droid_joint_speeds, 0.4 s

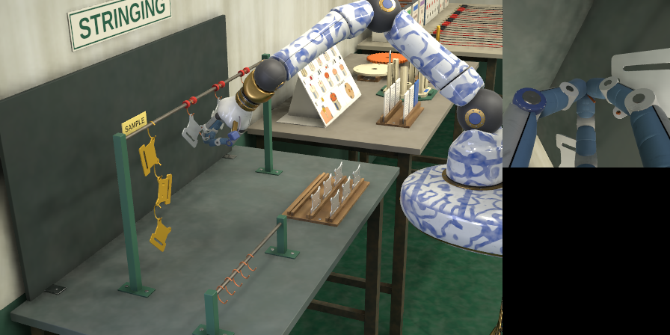R joints 7 45 55 91 92 -53 -95, 674 226 256, 69 -6 -72, 72 -1 69, 0, tips 0 -8 147, 7 4 147, -7 4 147. Torso joints 510. Base. Camera -136 1674 855, 40 -83 -38, -91 -42 -4

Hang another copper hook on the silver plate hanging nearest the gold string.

[-0.13, -0.08, -0.24, 0.33, -0.73, 0.05, 0.82, 1.00, 0.000, 0.000, 0.000, 0.000, 0.000, 0.000, 0.000, 0.000, 0.000, 0.000, 0.000, 0.000, 0.000]
